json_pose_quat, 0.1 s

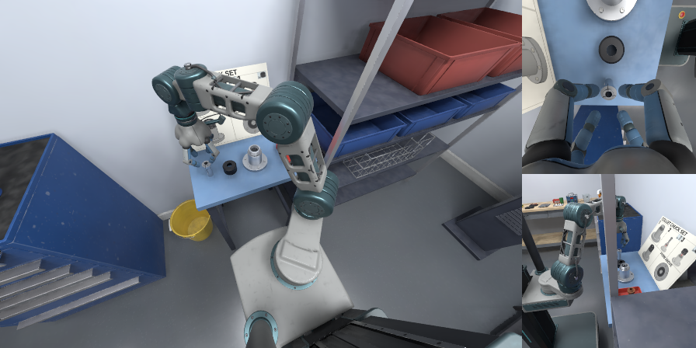R 481 184 119, 0 0 -100, -71 70 0, 51, tips 0 -35 158, 35 0 157, 0 35 157, -35 0 157. Camera 8 137 602, 54 -21 -81, -36 -93 0
{"arm": {"position": [0.481, 0.184, 0.119], "rotation": [0.002, -0.388, 0.922, 0.000], "gripper": 0.051, "thumb": [0.000, -0.035, 0.158], "index": [0.035, 0.000, 0.157], "middle": [0.000, 0.035, 0.157], "ring": [-0.035, 0.000, 0.157]}}

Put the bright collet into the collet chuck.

{"arm": {"position": [0.482, 0.183, 0.090], "rotation": [0.001, -0.388, 0.922, 0.000], "gripper": 0.044, "thumb": [0.000, -0.032, 0.157], "index": [0.031, 0.000, 0.157], "middle": [0.000, 0.031, 0.157], "ring": [-0.031, 0.000, 0.157]}}
